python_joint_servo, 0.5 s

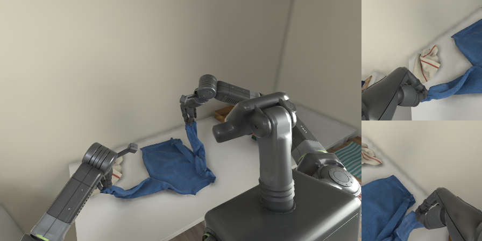R joints 116 27 -73 88 69 -88 49, 629 -80 189, 0 0 -100, 99 17 0, 0, tips 15 38 125, 22 49 125, 6 50 126, -12 47 122, -28 49 109. L joints 96 69 -57 121 67 -93 56, 515 315 118, -1 1 -100, -99 -17 0, 0, tips 14 -42 124, 21 -47 125, 4 -51 125, -13 -47 122, -27 -49 110. Torso joints 114. Base. Camera -71 296 675, 77 -37 -51, -46 -89 -5
right.servo_j([2.029, 0.470, -1.273, 1.530, 1.212, -1.541, 0.849])
right.gripper.move(0.000)
right.move_thumb(0.015, 0.038, 0.125)
right.move_index(0.022, 0.049, 0.125)
right.move_middle(0.006, 0.050, 0.126)
right.move_ring(-0.012, 0.047, 0.122)
right.move_little(-0.028, 0.049, 0.109)
left.servo_j([1.679, 1.196, -1.003, 2.114, 1.163, -1.620, 0.975])
left.gripper.move(0.000)
left.move_thumb(0.014, -0.042, 0.124)
left.move_index(0.021, -0.047, 0.125)
left.move_middle(0.004, -0.051, 0.125)
left.move_ring(-0.013, -0.047, 0.122)
left.move_little(-0.027, -0.049, 0.110)
torso.move(0.114)
base.move(0.000, 0.000, 0.000)

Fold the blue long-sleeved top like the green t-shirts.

right.servo_j([2.035, 0.264, -1.291, 1.343, 1.230, -1.455, 0.730])
right.move_thumb(0.020, 0.076, 0.104)
right.move_index(0.018, 0.027, 0.114)
right.move_middle(0.005, 0.039, 0.120)
right.move_ring(-0.012, 0.048, 0.122)
left.servo_j([1.712, 1.144, -0.991, 2.044, 1.203, -1.605, 0.864])
left.move_thumb(0.020, -0.078, 0.104)
left.move_index(0.018, -0.028, 0.115)
left.move_middle(0.005, -0.040, 0.120)
left.move_little(-0.027, -0.050, 0.110)
